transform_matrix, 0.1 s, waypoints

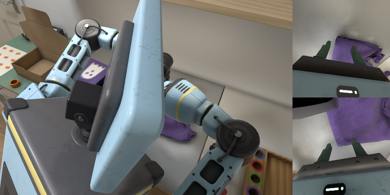R 394 72 56, 0 0 -100, 57 -82 0, 63. L 496 139 57, 1 -1 -100, 56 -83 1, 64. Base. Camera 52 -275 743, 44 50 -74, 76 -65 2
right matrix: 0.824 0.567 0.000 0.394 0.567 -0.824 0.000 0.072 0.000 0.000 -1.000 0.056; gripper: 0.063
left matrix: 0.831 0.557 0.007 0.496 0.557 -0.831 -0.009 0.139 0.000 0.011 -1.000 0.057; gripper: 0.064
base: 0.000 0.000 0.000

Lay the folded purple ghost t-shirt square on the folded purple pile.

right matrix: 0.822 0.569 -0.005 0.393 0.569 -0.822 0.001 0.074 -0.003 -0.004 -1.000 0.053; gripper: 0.066
left matrix: 0.830 0.558 0.003 0.495 0.558 -0.830 -0.005 0.141 0.000 0.006 -1.000 0.054; gripper: 0.067
